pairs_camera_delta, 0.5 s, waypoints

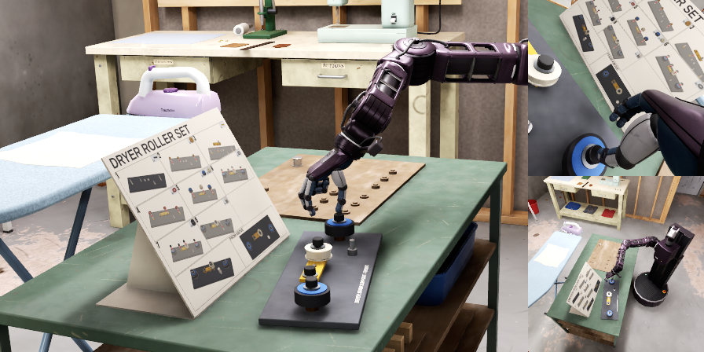R 120 63 1717, 5 96 27, -100 7 -4, 39, tips 13 14 105, 20 66 106, 5 65 105, -8 34 56, -18 33 50. Base. Camera 609, -5 -96 -27

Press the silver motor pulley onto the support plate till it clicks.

position x=-17 y=-42 z=+55 rotation rx=+0.1 ry=+4.3 rz=+1.6 grip=+4 thumb thumb_x=+0 thumb_y=-2 thumb_z=+0 index index_x=+0 index_y=+1 index_z=+0 middle middle_x=+0 middle_y=+1 middle_z=+0 ring ring_x=+0 ring_y=+0 ring_z=+0 little little_x=+0 little_y=+0 little_z=+0 | base forward=+0 left=+0 turn_left=+0.0
